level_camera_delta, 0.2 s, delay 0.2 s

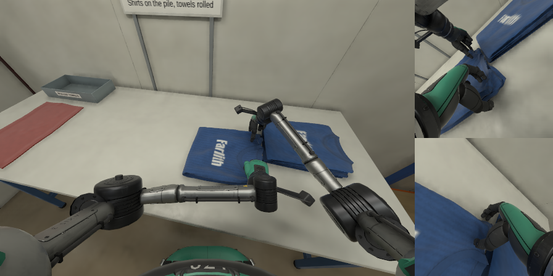R 214 506 485, -2 99 -13, 22 13 97, 59, tips 15 10 124, 24 84 125, 6 84 125, -10 40 66, -22 39 60. L 179 507 254, 4 99 13, -26 14 -96, 59, tips 15 -10 124, 24 -84 125, 6 -84 125, -10 -40 66, -22 -39 59. Base. Head 0 43. Camera 1344, 0 74 67, 100 0 0

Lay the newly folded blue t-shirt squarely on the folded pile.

R500507500499500500500t500500500i500500500m500500500r500500499l500500500 L500507500500500500501t500501500i500500500m500500500r500500499l500500499 B500500500 E499500
